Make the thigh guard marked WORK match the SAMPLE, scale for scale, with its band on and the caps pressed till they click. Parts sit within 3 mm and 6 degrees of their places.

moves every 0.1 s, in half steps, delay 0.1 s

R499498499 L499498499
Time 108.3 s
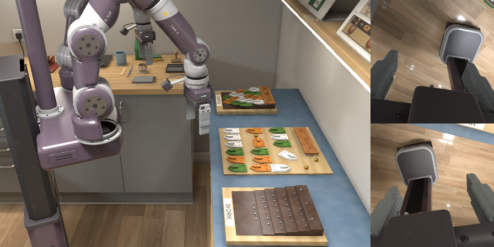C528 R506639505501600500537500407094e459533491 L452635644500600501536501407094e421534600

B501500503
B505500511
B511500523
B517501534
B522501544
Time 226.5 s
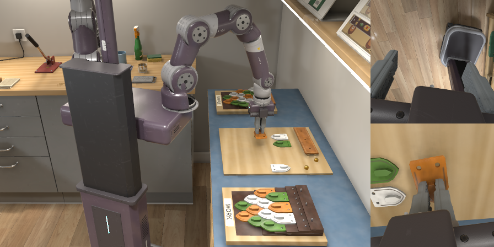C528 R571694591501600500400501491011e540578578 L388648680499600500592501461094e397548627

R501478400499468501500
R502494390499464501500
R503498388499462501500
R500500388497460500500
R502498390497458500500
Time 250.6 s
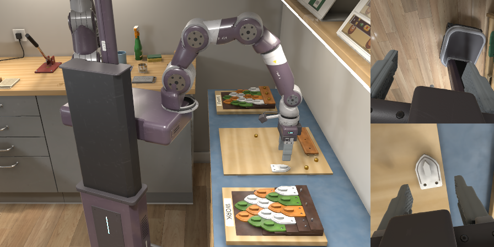C528 R586695544500600500498500400062e548581549 L388648680499600501592501461094e397548627

hold
hold
hold
R497516503500502500468
R499534504
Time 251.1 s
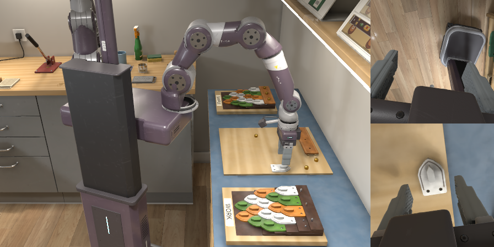C528 R586698544500600500498500400062e549582549 L388648680499600501592501462094e397548627

R499540501
R500534500
R499524499
R499514499
hold
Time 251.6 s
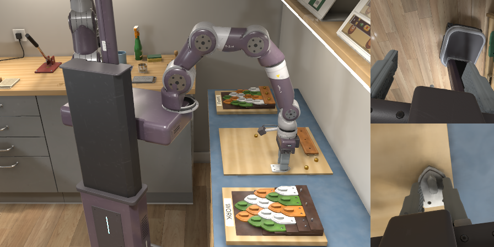C528 R586707545500600500498500400030e552589549 L388648680499600501592501461094e397548627

R497500500
hold
R497498500500500500470
R499500499
R499500499
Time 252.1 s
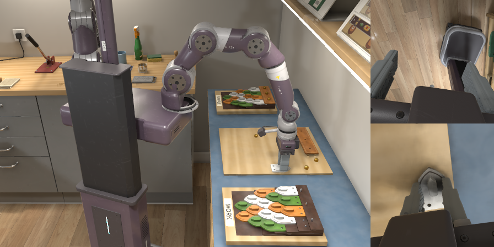C528 R586708545500600500498500400011e553589549 L388648680499600501592501462094e397548627

hold
hold
hold
R499472499500502500500
R497442497500508500500
R497422486500530500500
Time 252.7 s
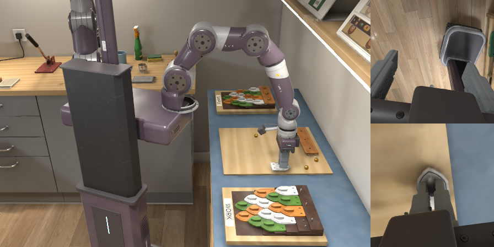C528 R586702544500600500495500400011e550585549 L388648680499600501592501462094e397548627

R495420468501554501500
R492440446501568501500
R489470432500572500500
R492488427500572500500
R492496430499570501500
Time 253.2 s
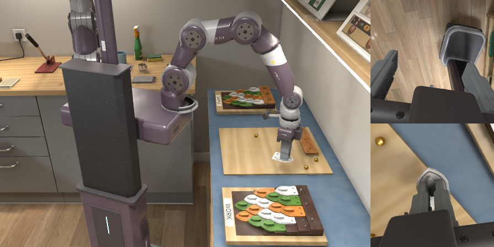C528 R584690532500600501446501416011e545576543 L388648680499600501592501461094e397548627

R491498434499570501500
R489498438497572500500
R491498439497572500500
R491498439499570499500
R491500442500570500500
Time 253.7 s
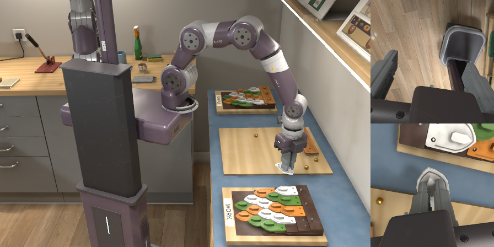C528 R582689513500600501404501474011e543578531 L388648680499600501592501462094e397548627

R491500442499570501500
R491498442497570500500
R491498442497570500500
R492498444499568499500
R491498442500568500500
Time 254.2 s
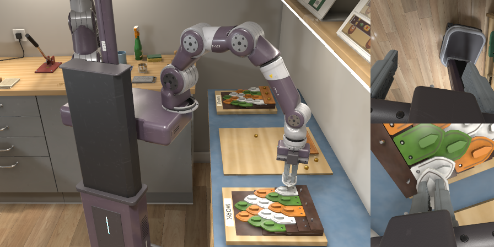C528 R580690499500600500405500533011e541580525 L388648680499600501592501461094e397548627

R491498439500570500500
R491500439499570501500
R491498437497570500500
R491498434497570500500
R490498428497570500500
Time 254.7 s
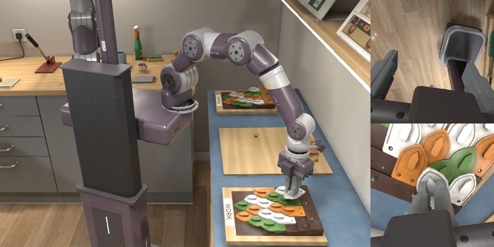C528 R578690482500600500445500584011e540584516 L388648680499600501592501461094e397548627

R487502425500568500500
R487508423500564500500
R489518427497554500500
R493526455497534500500
R498528485499516499500
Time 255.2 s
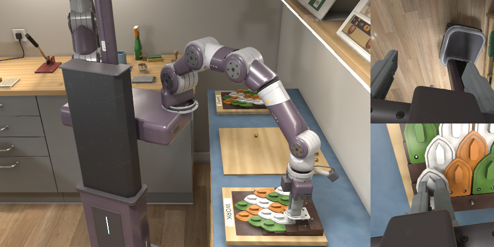C528 R575693462500600500501500600011e538594503 L388648679499600501592501462094e397548627

R499518501
hold
hold
hold
hold
hold
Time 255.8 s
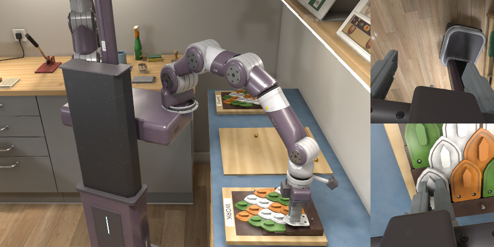C528 R575696462500600500503500600011e538596503 L388648680499600501592501461094e397548627

hold
R500498503
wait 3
R500502500
R500506500
R499508501
R499508501
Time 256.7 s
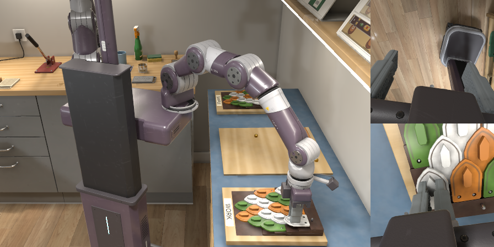C528 R575697462500600500503500600011e539597503 L388648680499600501592501462094e397548627

R499508501
R499506501
hold
hold
R499500501499500501519
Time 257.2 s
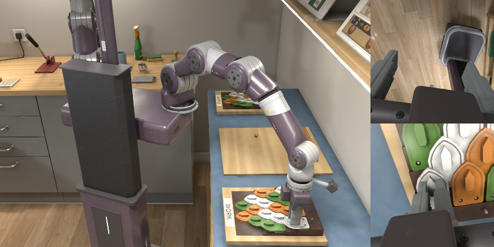C528 R575699462501600500503500600011e539598502 L388648680499600501592501462094e397548627

R499498501
hold
hold
R499492501
R499470504
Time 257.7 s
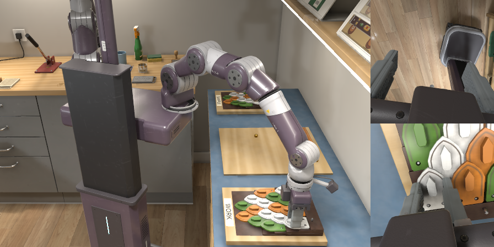C528 R575698462500600500503500600030e539598503 L388648680499600501592501462094e397548627

R503450514500498500500
R516452548500490500500
R527468583500480500540
R533486599500474500540
R535494601501472501540
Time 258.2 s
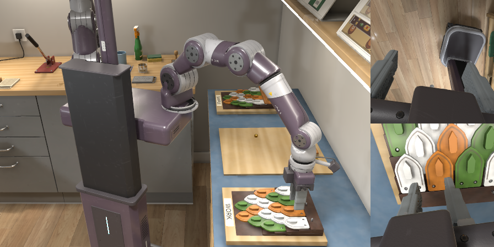C528 R580689477500600499490501600066e541587512 L388648680499600501592501462094e397548627

R533498602503468500514
R533500602503464500500
R535500601503462500500
R535498601500462500500
R532498598500460500500
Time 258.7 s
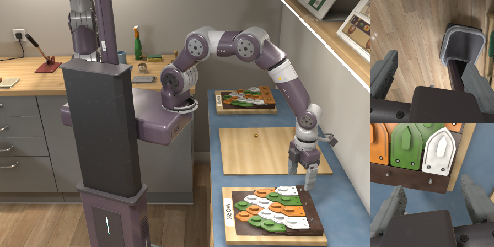C528 R589690501500600499462501593080e546583524 L388648680499600501592501461094e397548627

R532498595503460500500
R532500592503460500500
R533500591501460499500
R533500591501460499500
R531498589503460500500
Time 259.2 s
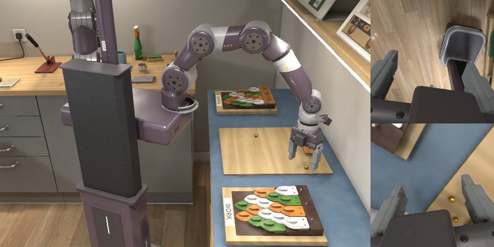C528 R598690527500600499431501573080e551582538 L388648680499600501592501461094e397548627

R530498591503460500500
R532500592501460499500
R533500594501460499500
R535500598503460500500
R536498599503460500500
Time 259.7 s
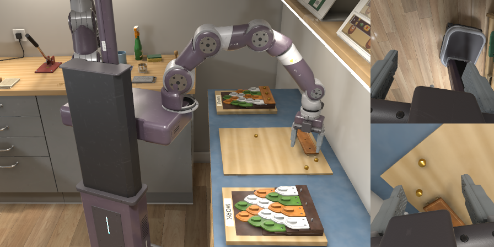C528 R607689552500600499410500543080e556585552 L388648680499600501592501461094e397548627

R536498599501462499500
R536498599501466499500
R535500601501468499500
R535504601501470499500
R534508595501474499500
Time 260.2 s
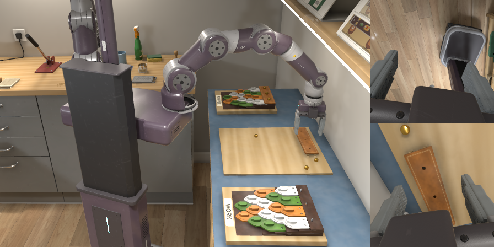C528 R617690579500600499401500511080e560592567 L388648680499600501592501461094e397548627

R525522567501482499500
R513532536501490499500
R503524514
hold
hold
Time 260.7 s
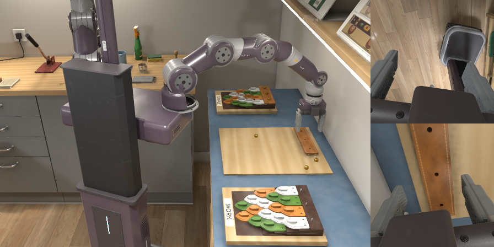C528 R621695592500600499400500500080e563603576 L388648680499600501592501461094e397548627

hold
hold
hold
hold
R498498496
hold
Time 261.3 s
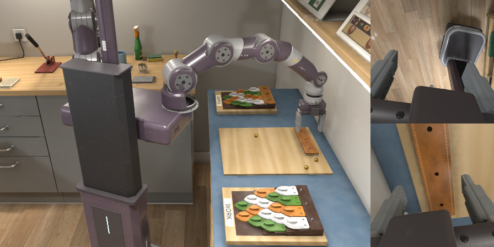C528 R621695592501600500400501500080e563603576 L388648680499600501592501462094e397548627

hold
hold
R493502502500502500488
R489508500
R487514502500504500500
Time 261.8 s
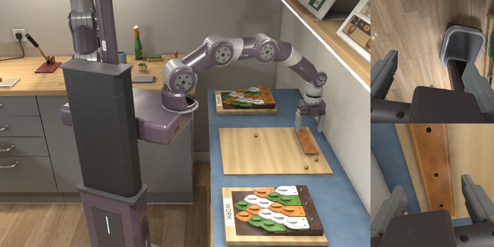C528 R621696592501600500400501500068e563603576 L388648680499600501592501462094e397548627

R489520500
R494530500
R497536500
R499530499
R499520499
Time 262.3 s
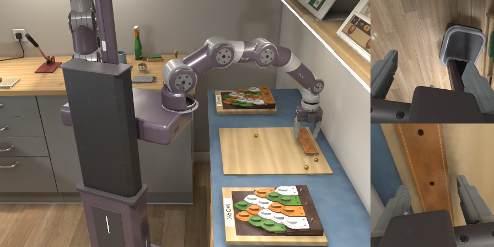C528 R619704592500600500400500502068e564608577 L388648680499600501592501461094e397548627

R497512497
R499506499
hold
hold
R497498500500500500460
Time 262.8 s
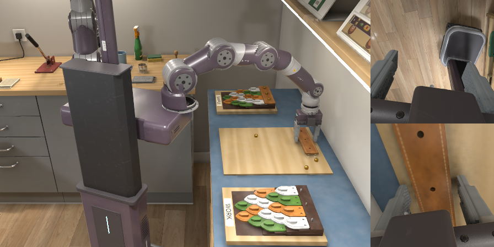C528 R619707592500600500400500502068e564610577 L388648680499600501592501462094e397548627

R496498499500500500460
R497498497500500500460
R499496499500500500490
R499496499500500500490
R499498499500500500490
hold
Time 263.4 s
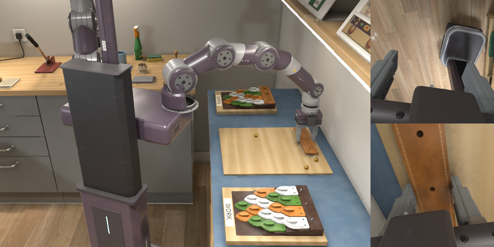C528 R619707592500600500400500502051e564610577 L388648680499600501592501461094e397548627

hold
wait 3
R497466500
R496434496
R489418473
R483422445
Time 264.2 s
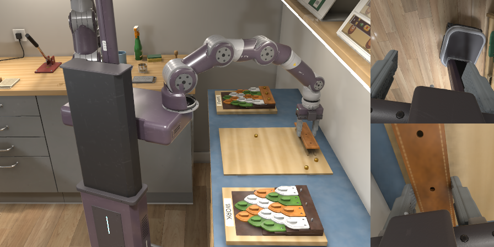C528 R619696590501600500400501502051e562601575 L388648680499600500592501461094e397548627

R475448419
R471476399
R468492391
R469496389500502500500
R468496388
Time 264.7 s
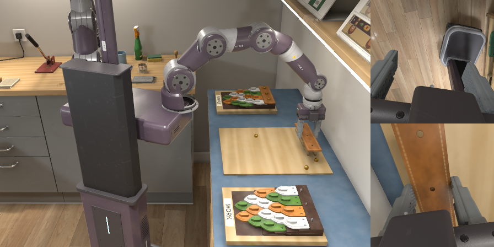C528 R613690567500600500400500502051e559589564 L388648680499600501592501462094e397548627

R465496388
R466498389
R466498389
R468496388
R468498388
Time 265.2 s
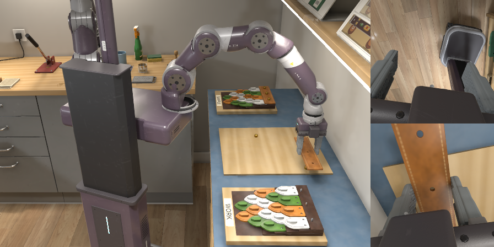C528 R605689538501600501400501503051e555585547 L388648680499600501592501462094e397548627

R469498389
R468498388
R466498389
R466498389
R469498389
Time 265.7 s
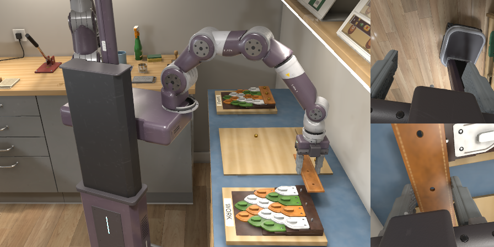C528 R597689508501600501400501503051e551585531 L388648680499600501592501462094e397548627

R469498389
R470504398
R476508409
R484518441
R492522473
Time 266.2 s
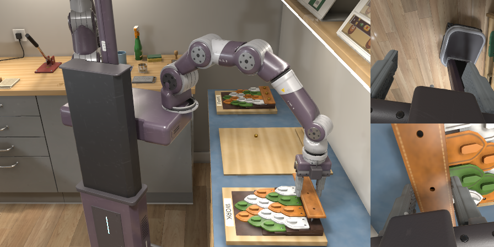C528 R590692481500600501400500503051e546592514 L388648679499600501592501462094e397548627

R496516493
R497504500500502500500
hold
R497498500500500500500
hold
R499500504
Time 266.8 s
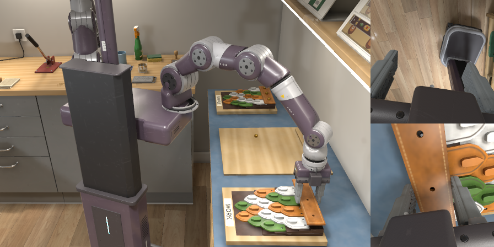C528 R589694480500600500400500503051e547593513 L388648680499600501592501461094e397548627

R497502509500498500500
R497504506
R497504503
R499506501
R499508501
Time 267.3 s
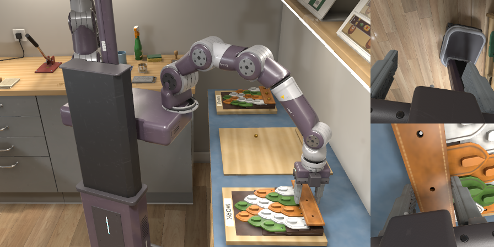C528 R589696481500600500400500502051e547594513 L388648680499600501592501462094e397548627

R499510501
R497508500
R497508500
R497506500
hold
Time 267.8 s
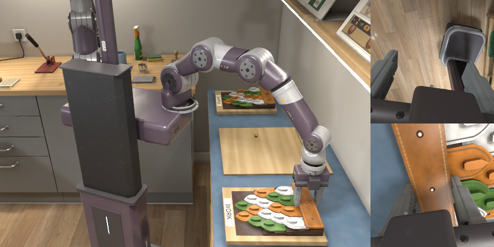C528 R589698481500600500400500503051e547596513 L388648680499600501592501462094e397548627

hold
R499498501500500500510
R499498501500500500508
hold
hold
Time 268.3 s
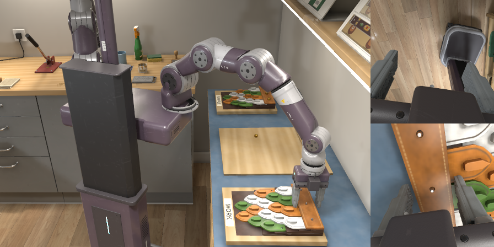C528 R589699481500600500400500503059e548596513 L388648680499600501592501462094e397548627

R499492501
R497470506500498500500
R496448516500496500500
R490450551500488500500
R483468588500480500490
R480486607500474500500
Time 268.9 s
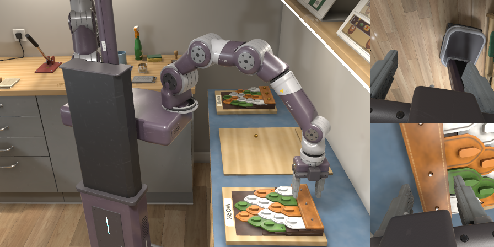C528 R589691486500600500400500498059e546588517 L388648679499600501592501462094e397548627

R480494610501468501500
R480498610501464501500
R478498608503462500500
R478498608503460500500
R480498607501458501500
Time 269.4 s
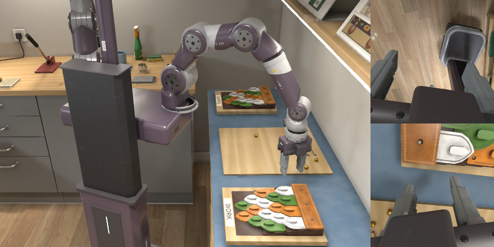C528 R584689514501600499405500469049e544577532 L388648680499600501592501462094e397548627

R480500604501458501500
R481500603501458501500
R481500600501458501500
R482498598503456500500
R482498598503456500500
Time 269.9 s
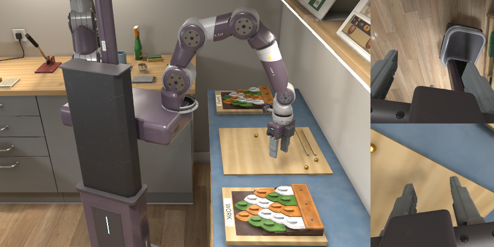C528 R579689545500600499427499432049e542572551 L388648680499600501592501462094e397548627

R482500598501458501500
R482500601501458501500
R482500604503456500500
R481500605504458501500
R480498607503460503500
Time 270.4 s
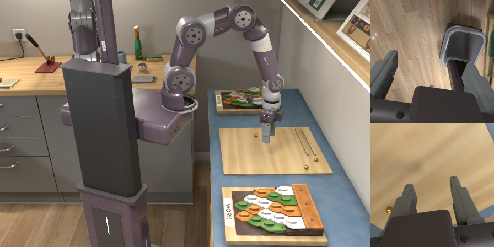C528 R575689570501600499455499411049e541571565 L388648680499600501592501461094e397548627

R481498608501462501500
R483502607503464500500
R482514604503468500500
R483528591503472500500
R488544557503480500500
